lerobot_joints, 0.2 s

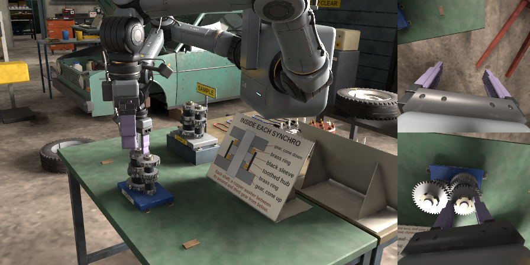R joints 107 40 -127 113 -62 3 -57, 436 -224 181, 0 0 -100, 59 -81 0, 47. L joints 144 40 -139 95 -78 38 131, 500 343 446, 0 0 -100, 0 100 0, 94. Torso joints 552. Base. Camera 529 1131 732, -22 -92 -34, -97 22 1
{"right_j1.pos": 107.5, "right_j2.pos": 39.5, "right_j3.pos": -126.8, "right_j4.pos": 112.8, "right_j5.pos": -61.6, "right_j6.pos": 3.0, "right_j7.pos": -56.5, "right_grip.pos": 50, "left_j1.pos": 143.8, "left_j2.pos": 39.6, "left_j3.pos": -139.0, "left_j4.pos": 94.7, "left_j5.pos": -78.4, "left_j6.pos": 37.7, "left_j7.pos": 131.4, "left_grip.pos": 100, "t1.pos": 552.4, "forward.pos": 0.0, "left.pos": 0.0, "turn_left.pos": 0.0}

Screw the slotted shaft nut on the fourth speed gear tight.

{"right_j1.pos": 107.5, "right_j2.pos": 39.5, "right_j3.pos": -126.8, "right_j4.pos": 112.8, "right_j5.pos": -61.6, "right_j6.pos": 2.9, "right_j7.pos": -56.6, "right_grip.pos": 7, "left_j1.pos": 143.8, "left_j2.pos": 39.6, "left_j3.pos": -139.0, "left_j4.pos": 94.7, "left_j5.pos": -78.4, "left_j6.pos": 37.7, "left_j7.pos": 131.4, "left_grip.pos": 100, "t1.pos": 552.5, "forward.pos": -0.2, "left.pos": 0.0, "turn_left.pos": 0.0}
